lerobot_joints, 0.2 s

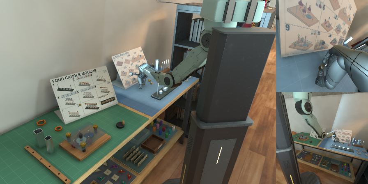R joints -24 34 56 -21 -59 37, 749 247 5, 0 0 -100, 99 -12 0, 16, tips 23 32 129, 23 81 131, 8 53 90, -13 48 80. Torso joints 730. Base. Camera -835 509 821, 87 -13 -47, -14 -99 3
{"j1.pos": -24.1, "j2.pos": 33.5, "j3.pos": 56.0, "j4.pos": -21.4, "j5.pos": -58.7, "j6.pos": 37.4, "grip.pos": 14, "thumb_x.pos": 22.5, "thumb_y.pos": 31.8, "thumb_z.pos": 128.8, "index_x.pos": 22.9, "index_y.pos": 81.0, "index_z.pos": 130.7, "middle_x.pos": 8.0, "middle_y.pos": 52.6, "middle_z.pos": 89.9, "ring_x.pos": -13.4, "ring_y.pos": 48.4, "ring_z.pos": 79.9, "t1.pos": 730.2, "forward.pos": 0.0, "left.pos": 0.0, "turn_left.pos": 0.0}

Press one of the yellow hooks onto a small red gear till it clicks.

{"j1.pos": -24.1, "j2.pos": 33.5, "j3.pos": 55.7, "j4.pos": -21.5, "j5.pos": -58.2, "j6.pos": 37.6, "grip.pos": 14, "thumb_x.pos": 22.5, "thumb_y.pos": 31.5, "thumb_z.pos": 129.3, "index_x.pos": 22.8, "index_y.pos": 81.1, "index_z.pos": 130.7, "middle_x.pos": 8.0, "middle_y.pos": 52.7, "middle_z.pos": 90.0, "ring_x.pos": -13.5, "ring_y.pos": 47.9, "ring_z.pos": 80.2, "t1.pos": 730.2, "forward.pos": 0.0, "left.pos": 0.0, "turn_left.pos": 0.0}
